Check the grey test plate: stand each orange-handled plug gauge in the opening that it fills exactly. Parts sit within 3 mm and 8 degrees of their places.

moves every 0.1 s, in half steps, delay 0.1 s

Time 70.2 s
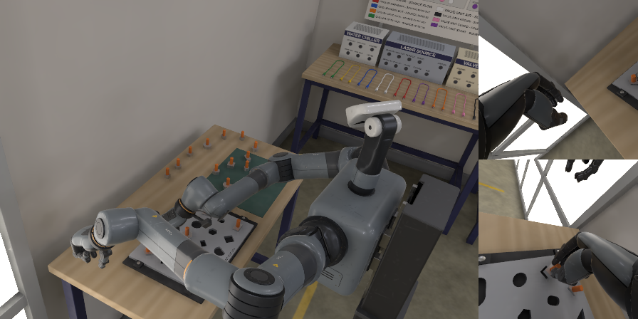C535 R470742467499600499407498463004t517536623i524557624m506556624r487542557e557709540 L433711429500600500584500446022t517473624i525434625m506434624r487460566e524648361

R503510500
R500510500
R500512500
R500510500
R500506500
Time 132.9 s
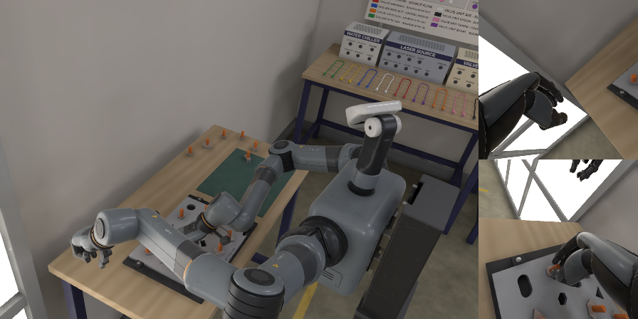C535 R485742460497600496402496479016t516531624i525563625m506563624r487542557e557700547 L433711429500600500584500446022t517473624i525434625m506434624r487460566e524648361

R496460543500504500500m500504501r500498508
R493472585501506498500
R493488607501506498500m500501500r500499505e542486562
R492496612500506500500m500501500r500500503e546486561
R492500612501508498500e548490555
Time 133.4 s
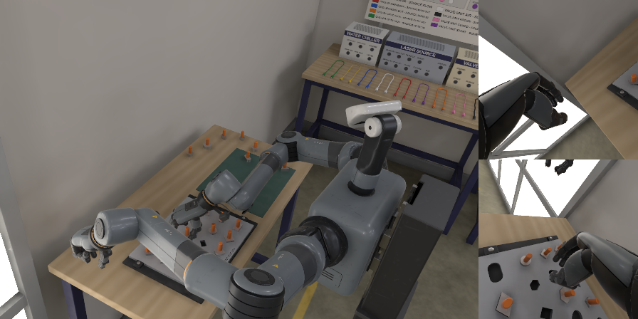C535 R483737482497600496401497484021t516528624i525566625m506565624r487540566e565696560 L433711429500600500584500446022t517473624i525434625m506434624r487460566e524648361

R490500610501508498500e548488549
R491500609501508498500
R490498610501508498500t501499500
R490500610501506498500
R490500610500506500500
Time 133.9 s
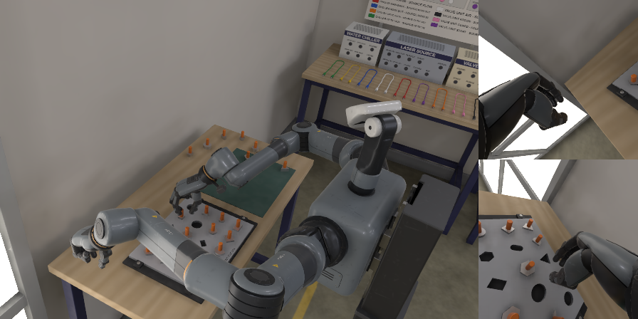C535 R480737512498600497400498491022t517528624i525566625m506566625r487540566e578693571 L433711429500600500584500446022t517473624i525434625m506434624r487460566e524648361

R493500610500508500500
R491498609501508498500e534482522
R490498610501508498500e530478520
R490498610501508498500e524482515
R491500609501506498500e521484512
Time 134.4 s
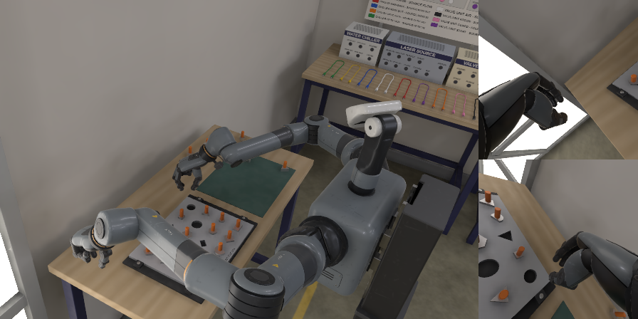C535 R477737543499600498400499498022t517527624i525566625m506566625r487540566e587689577 L433711429500600500584500446022t517473624i525434625m506434624r487460566e524648361

R491500609502506501500
R490498610502508501500
R491498609501508498500
R491500609501508498500
R491500609500508500500
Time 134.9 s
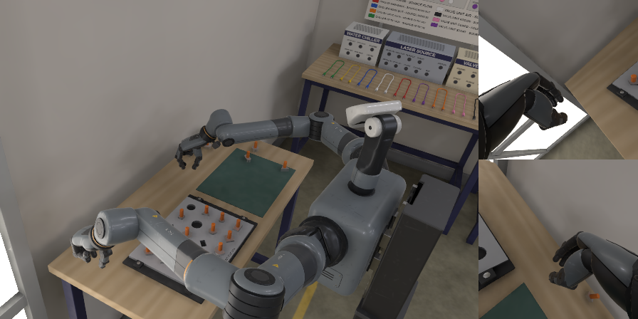C535 R473737576499600499400499506022t517527624i525566625m506566625r487540566e589686578 L433711429500600500584500446022t517473624i525434625m506434624r487460566e524648361

R491500609500508500500
R491500609503508500500
R491498609503506500500
R491500606503506500500
R494508590502506501500
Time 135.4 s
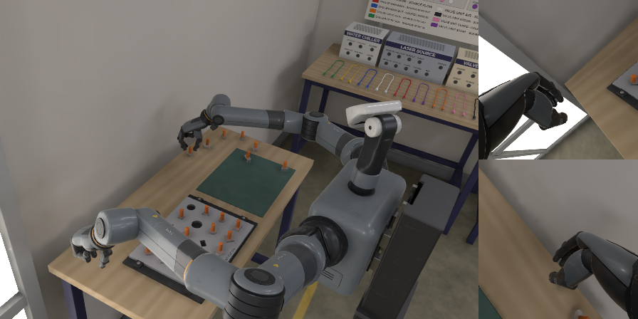C535 R471737603500600499401500511022t517527624i525566625m506566625r487540566e580686574 L434711429500600500584500446022t517473624i525434625m506434624r487460566e524648361

R496512569502506501500
R497512539
R497508513
R500506500
hold
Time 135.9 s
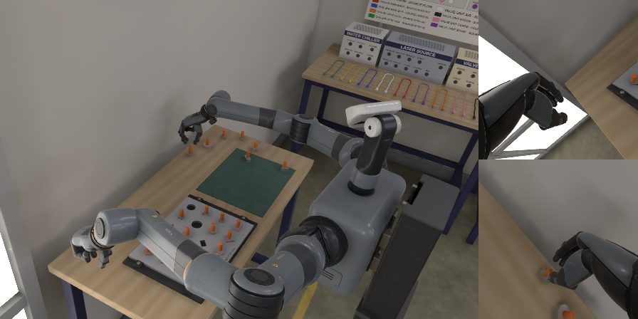C535 R470740612499600500401499514022t517527624i525566625m506566625r487540566e574686570 L433711429500600500584500446022t517473624i525434625m506434624r487460566e524648361

R502502501
hold
hold
hold
R500512500498500499500
R500526503t500502500i500498500m500498500
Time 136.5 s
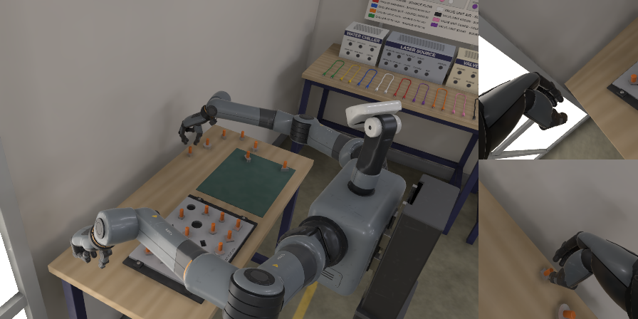C535 R470741613499600500401499514022t517527624i525566625m506566625r487540566e573687570 L433711429500600500584500446022t517473624i525434625m506434624r487460566e524648361

R499532502t500504499i500497499m500498499
R500530500501500498500t500502500i500497500m500498500
R500520500t500504500i500495500m500495500
R500510500
Rt500504500i500495500m500495500
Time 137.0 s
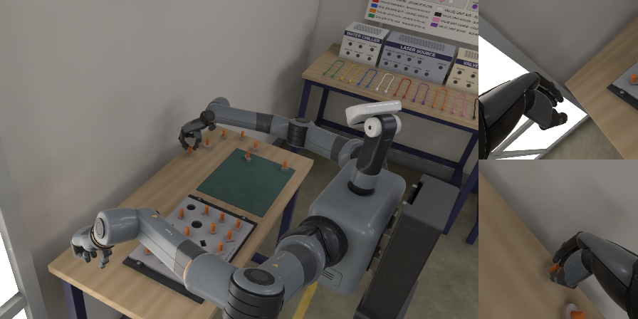C535 R470748613500600500401500514012t517532623i525560625m506561625r487540566e571689567 L433711429500600500584500446022t517473624i525434625m506434624r487460566e524648361

Rt500504500i500495500m500495500
Rt500504500i500495500m500495500
Rt500499500i500499500m500495500
Rm500495500
Rt500505499i500496499m500499499
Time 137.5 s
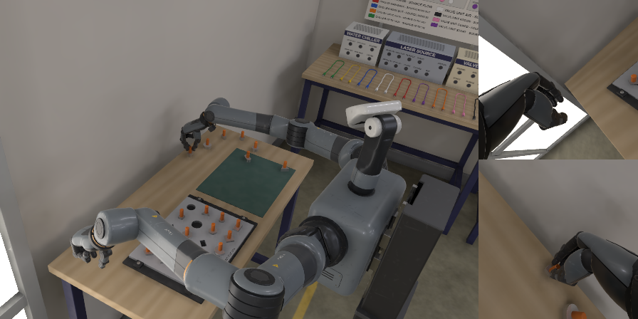C535 R470748613500600500401500514007t517533624i524557625m506555625r487540566e571689567 L433711429500600500584500446022t517473624i525434625m506434624r487460566e524648361

Rt501510497i500494498m500499498r500500497
Rt500510497
R500496500t501509498m500498499r500500497
R500478500m500497499r500500497
R501454496500498500500r500500497e516476515
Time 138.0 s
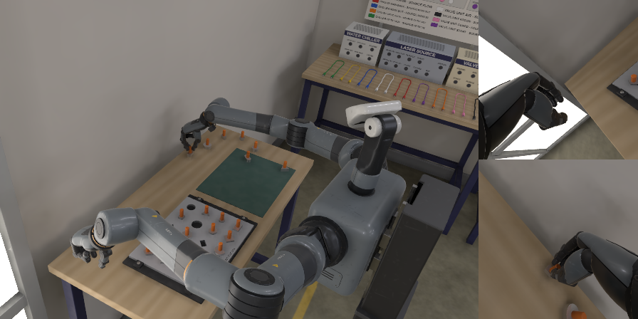C535 R470747613501600500401501514005t516535623i524557625m506555624r487540563e571689568 L433711429500600500584500446022t517473624i525434625m506434624r487460566e524648361

R505430478500492500500r500500497e533468529
R510422459499486502500e545468537
R514442432499482502500i499494498r500501497e556484535
R519468407500480500500t502509497i499493498m500496498e559494532
R522488397500480500500t502510497e555496527
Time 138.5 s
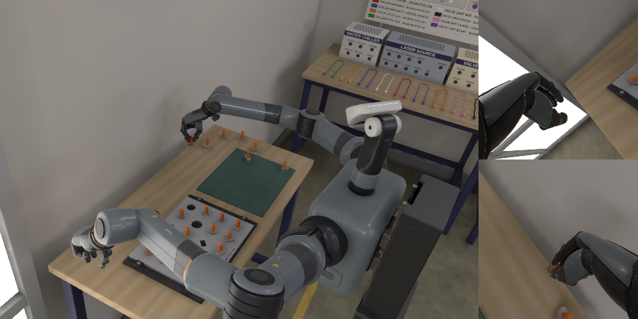C535 R473731598500600500400500501004t517535624i524557625m506555624r487541558e584683577 L434711429500600500584500446022t517473624i525434625m506434624r487460566e524648361

R523498395498480499500t502511497r500501499
R523502392498480499500i499492497r500501499
R520500393498480499500r500501499
R522500394498482499500r500501499
R522500394498482499500
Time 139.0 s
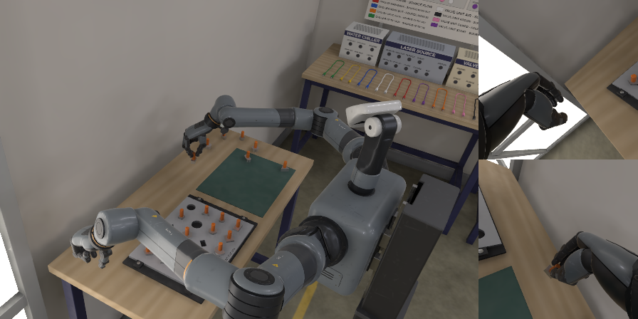C535 R479731572500600500401500484004t517535624i524556625m506555624r486542557e593683580 L433711429500600500584500446022t517473624i525434625m506434624r487460566e524648361

R522500394499480502500
R522500394499480502500
R522500394498480499500e496498499
R522500394498480499500
R521500396498482499500
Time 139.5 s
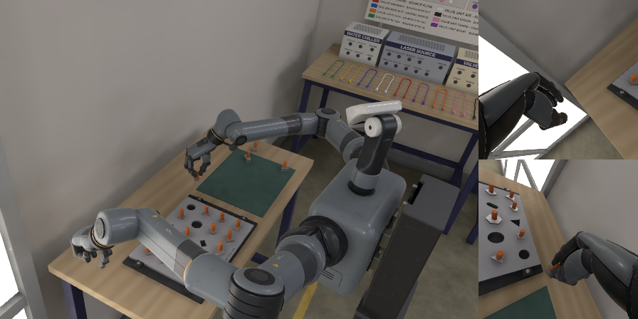C535 R485731543500600500406500467004t517535624i524556625m506555624r486543556e593684580 L434711429500600500584500446022t517473624i525434625m506434624r487460566e524648361

R521500396500482500500
R522500394500480500500
R522500394500480500500
R522500394500480500500
R522502394498480499500
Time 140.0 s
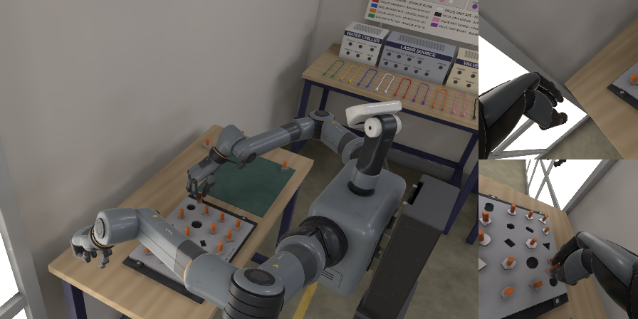C535 R492731511500600500414500448004t517535624i524556625m506555624r486543556e586687577 L433711429500600500584500446022t517473624i525434625m506434624r487460566e524648361

R522506394498482499500e461510478
R521514401499482502500e459512474
R517532426499484502500e471518479
R511546455500488500500
R504538480
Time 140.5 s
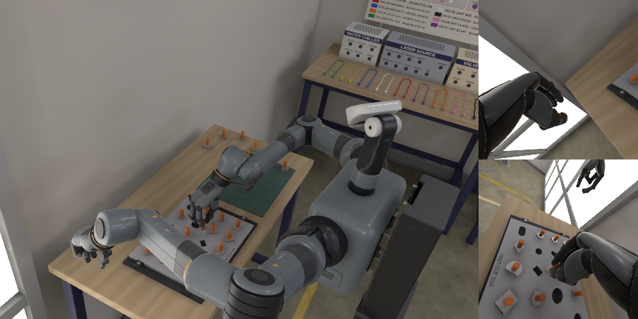C535 R497737488500600500423500436004t517535624i524556625m506555624r486543556e577691571 L433711429500600500584500446022t517473624i525434625m506434624r487460566e524648361

R501526496
R502514501
R502506501
R500502500
hold
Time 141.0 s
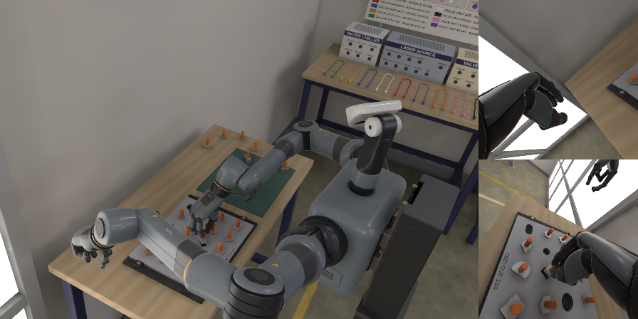C535 R497741488500600500424500435004t517535624i524556625m506555624r486543556e577693571 L433711429500600500584500446022t517473624i525434625m506434624r487460566e524648361

hold
hold
R502502501498502499500
R502508501496508499500
R502510501494512498500
R500510500
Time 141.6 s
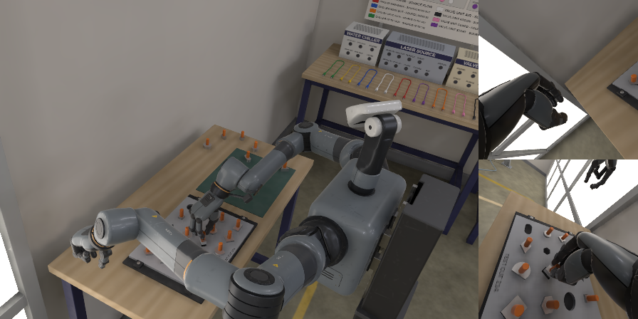C535 R497743488501600497420499440004t517535624i524556625m506555624r486543556e578695571 L433711429500600500584500446022t517473624i525434625m506434624r487460566e524648361

R500510500
R500512500
R500512500
R500510500
hold
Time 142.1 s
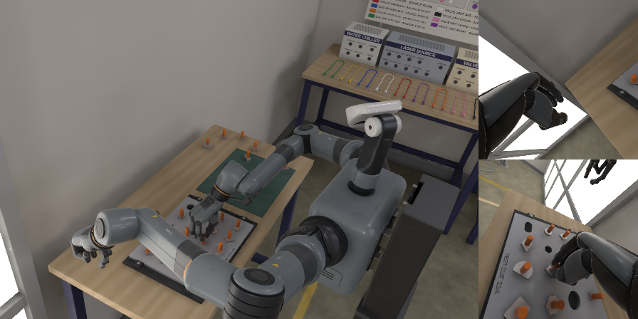C535 R497745488501600497420499440004t517535624i524556625m506555624r486543556e578697570 L434711429500600500584500446022t517473624i525434625m506434624r487460566e524648361

R502502501
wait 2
Rt502507498i500495499m500498500
R499500502t500502500i500499500m500499500
R499498502t500499500i500501500m500501500
R500498500t500499500m500502500
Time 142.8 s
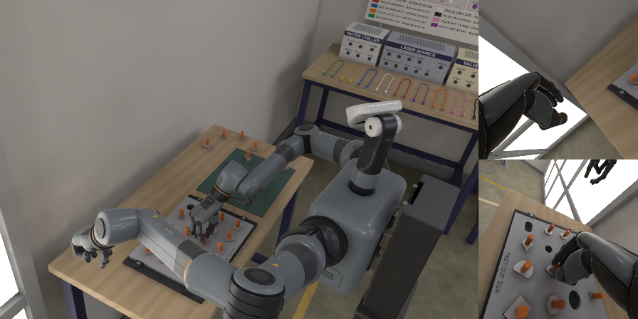C535 R497745488501600497420499440007t517534624i524558626m506556625r486543556e578697570 L433711429500600500584500446022t517473624i525434625m506434624r487460566e524648361

R500498500t500498499i500502499m500502499
R500492500t500498500i500502500m500503500
R500476500t500493500i501508500m500507500r500499502
R503460505500502500500i501508500m500508500r500498506
R523460535500504500500t500496499r500497507
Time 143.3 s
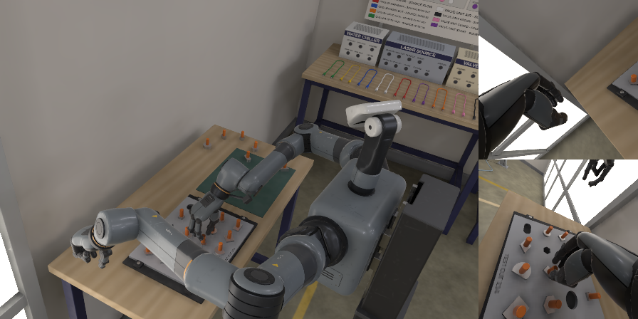C535 R497741489501600497420499441019t517528624i525564625m506563624r487542559e579694571 L433711429500600500584500446022t517473624i525434625m506434624r487460566e524648361

R544472567500506500500t500499500i500502500r500498506
R556486584500508500500m500502501r500500504
R559494589500508500500r500500503
R559500592501506498500t500501500m500501500e599462534
R558500591501506498500
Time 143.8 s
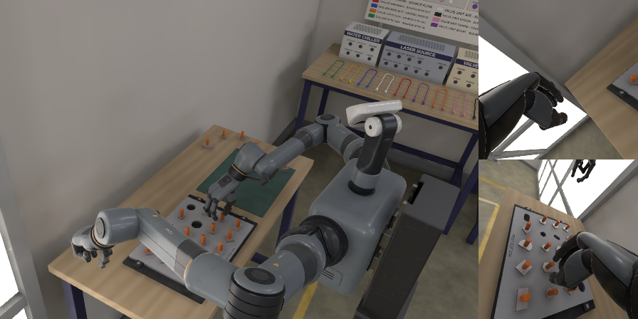C535 R511737511500600497416498446023t517527624i525566625m506566625r487540566e602687582 L434711429500600500584500446022t517473624i525434625m506434624r487460566e524648361

R556500589501508498500
R558500591501508498500
R561500590501508498500
R561500590501506498500
R558500591501506498500
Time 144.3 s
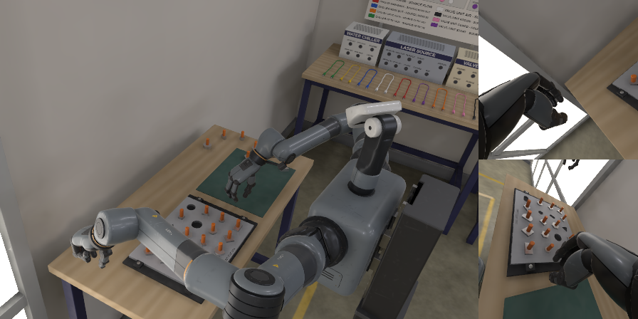C535 R529737538500600498412499453023t517527624i525566625m506566624r487540566e630674583 L434711429500600500584500446022t517473624i525434625m506434624r487460566e524648361

R556500589501508498500
R556498589501508498500
R559498589500508500500
R559498589500508500500
R559500589501506498500
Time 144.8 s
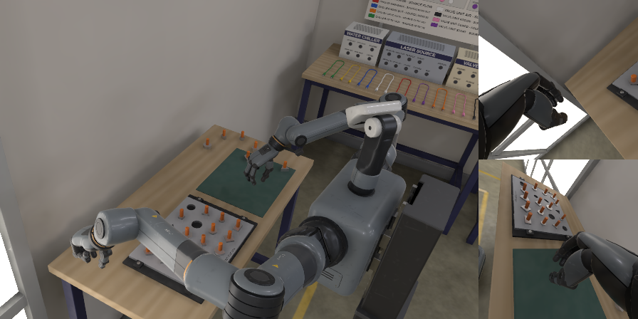C535 R544737563499600499408499460023t517527624i525566625m506566624r487540566e648658573 L434711429500600500584500446022t517473624i525434625m506434624r487460566e524648361

R556500589501506498500
R556500589500508497500
R559500589500508497500
R559498589500506500500
R557500588500506500500
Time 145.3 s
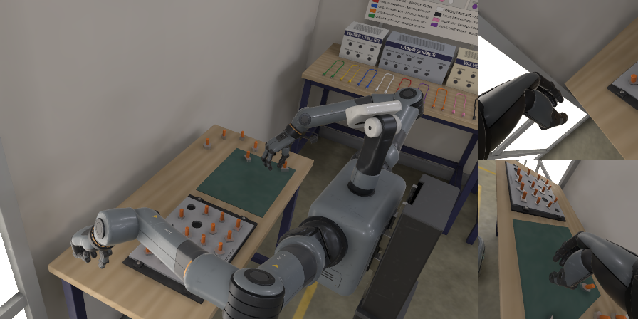C535 R560737588499600499406499466023t517527624i525566625m506566624r487540566e655650567 L434711429500600500584500446022t517473624i525434625m506434624r487460566e524648361

R556502587501508498500
R549508576501508498500
R537512559
R520512532
R505510509
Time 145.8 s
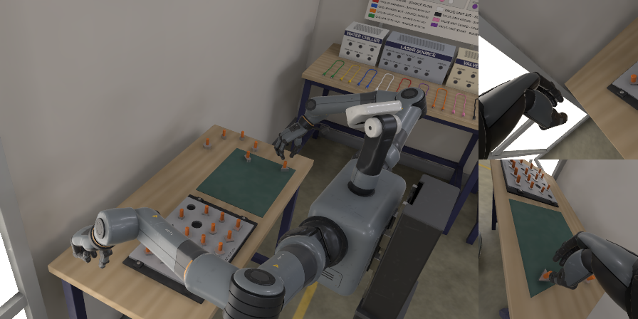C535 R569739603499600499405499470023t517527624i525566625m506566624r487540566e655650566 L434711429500600500584500446022t517473624i525434625m506434624r487460566e524648361

hold
R500502497
R501502498500502500500
hold
R500500500
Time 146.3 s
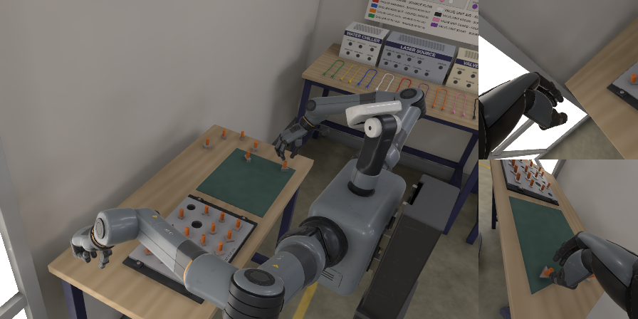C535 R570740603500600500404500471023t517527624i525566625m506566624r487540566e655651567 L433711429500600500584500446022t517473624i525434625m506434624r487460566e524648361

hold
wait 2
R497512500
R497526500503498500500t500502500i500498500m500498501
R497532500t500504499i500497499m500499500
R500528500500500500500t500503500i500496500m500498500
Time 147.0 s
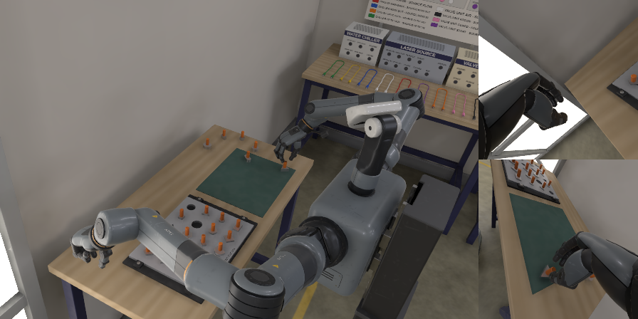C535 R569744603500600501404500470020t517529624i525565625m506565625r487540566e654652568 L433711429500600500584500446022t517473624i525434625m506434624r487460566e524648361

R500520500t500505500i499494500m500494500
R500510500m500495500
Rt500504500i499494500m500495500
Rt500505500i499494500m500494500
R500500500i499494500
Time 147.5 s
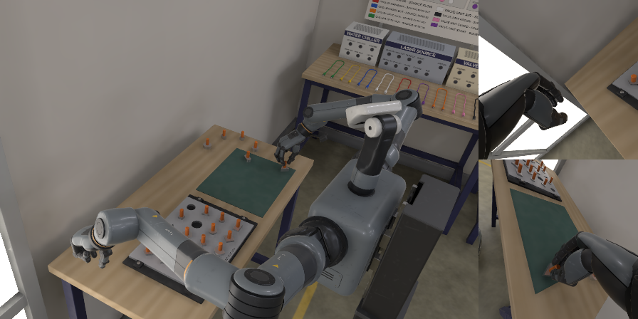C535 R569747603500600500404500471007t517534624i524557625m506558625r487540566e653653569 L434711429500600500584500446022t517473624i525434625m506434624r487460566e524648361

Rt500499500i500498499m500494500
Rt501505499i500496499m500499499
Rt501510497i500495498m500498498r500501498
Rt501513496r500500497
Rt501511497i500494498m500496498
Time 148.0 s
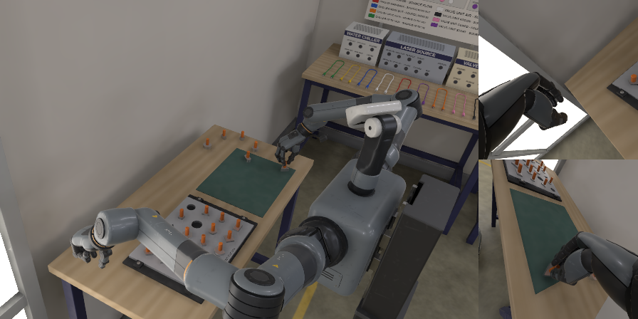C535 R569747603500600500404500471004t516535624i524556625m506557625r487540565e653654569 L433711429500600500584500446022t517473624i525434625m506434624r487460566e524648361

R500496500r500500497
R500478500r500500497
R497454497r500500497
R484434482500504500500r500500497
R466426462500508500500t502510496i499493497m500495497
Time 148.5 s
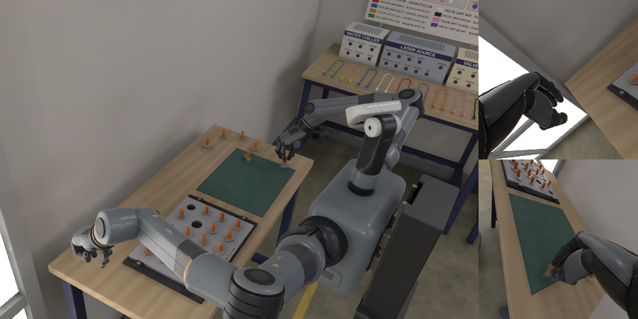C535 R568739601500600500404500472004t516536624i524556625m506557625r487540560e655650566 L434711429500600500584500446022t517473624i525434625m506434624r487460566e524648361

R445446445500508500500r500501498
R427474431500508500500r500501498
R423492424500508500500
R423498424500508500500
R423500424499510502500t501511497m500496499r500501499
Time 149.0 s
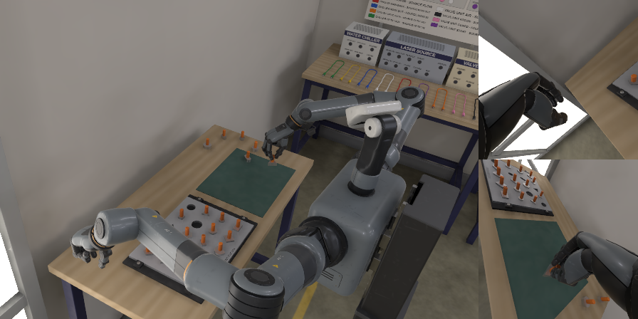C535 R549731583501600500402501479004t517536623i524555625m506556624r487541557e653651568 L433711429500600500584500446022t517473624i525434625m506434624r487460566e524648361

R422500421500510503500
R422502421500508503500e457548540
R421502423500508503500
R421500423502510501500
R423502424500510500500
